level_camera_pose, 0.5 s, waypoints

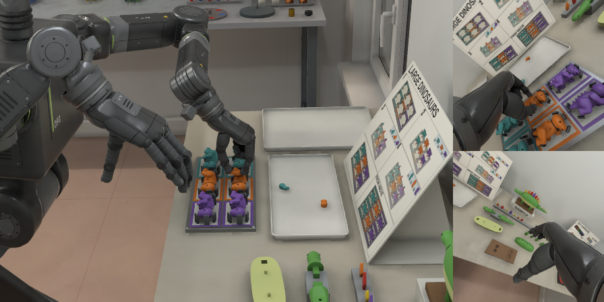R -138 493 890, 0 100 0, 99 0 -12, 96, tips 15 -12 123, 21 106 124, 4 106 125, -13 107 122, -28 104 102. L -7 760 1390, -2 100 -2, -98 -2 19, 9, tips 15 -28 124, 16 -61 125, 6 -44 70, -10 -41 62, -22 -40 56. Base. Camera 827, -2 46 89, 100 4 0
R466623473500600500599500488096t500500500i500500500m500500500r500500500l500500500 L498690598498600498402498519009t500500500i500500500m500500500r500500500l500500500 B500500500

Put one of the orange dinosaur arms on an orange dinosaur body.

L498693598498600498402498519000t500497499i500503499
